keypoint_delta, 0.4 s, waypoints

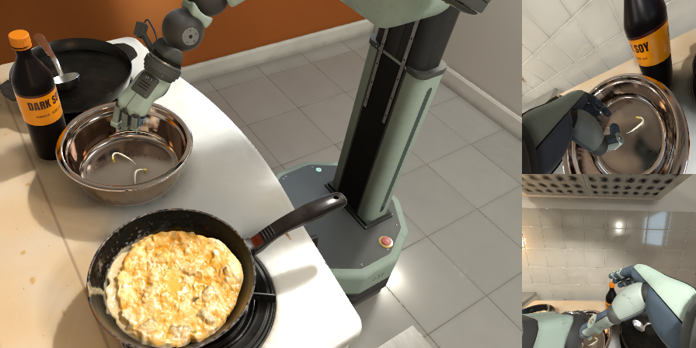R -93 304 835, -4 57 -82, -95 -28 -15, 81, tips 13 -10 103, 18 89 104, 3 90 105, -11 90 102. L -193 600 690, -20 97 13, 51 -1 86, 8, tips 15 -25 90, 15 -54 92, 5 -36 63, -8 -34 56. Camera 695, 6 72 69, 100 -8 0

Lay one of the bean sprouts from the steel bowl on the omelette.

R501499500500501500500501500 L474603504502500503497500496i500500500m500500500r501500500
